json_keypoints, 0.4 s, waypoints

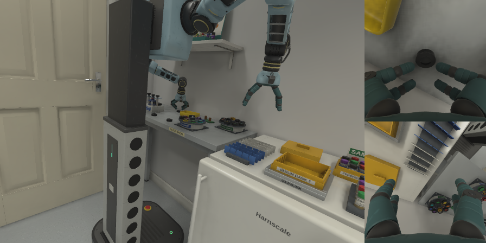R 276 -415 1051, 14 9 -99, -51 86 1, 112, tips 19 -66 131, 19 66 131, -19 66 131, -19 -66 131. L 490 291 867, 17 20 -97, -77 64 0, 33, tips 19 24 109, 19 -25 109, -19 -25 109, -19 25 109. Base. Camera -474 -713 1130, 69 68 -25, 72 -69 11
{"right": {"points": [258.4, -426.2, 1169.3, 309.1, -471.9, 1050.6, 242.4, -358.3, 1051.5], "thumb": [18.6, -65.9, 131.1], "index": [18.6, 65.7, 131.2], "middle": [-18.6, 65.7, 131.2], "ring": [-18.6, -65.7, 131.2]}, "left": {"points": [470.4, 266.5, 982.6, 469.9, 307.5, 866.8, 510.5, 273.6, 866.7], "thumb": [18.6, 24.5, 109.1], "index": [18.6, -24.7, 109.3], "middle": [-18.6, -24.8, 109.3], "ring": [-18.6, 24.7, 109.3]}, "base": [0.0, 0.0, 0.000]}

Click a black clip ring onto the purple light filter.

{"right": {"points": [258.4, -426.3, 1169.1, 309.1, -472.0, 1050.5, 242.4, -358.5, 1051.3], "thumb": [18.6, -65.8, 131.2]}, "left": {"points": [470.4, 267.1, 975.6, 470.2, 307.8, 859.6, 510.9, 273.6, 859.8], "thumb": [18.6, 24.8, 109.5], "index": [18.6, -24.8, 109.6], "middle": [-18.6, -24.1, 109.2], "ring": [-18.6, 24.2, 109.4]}}
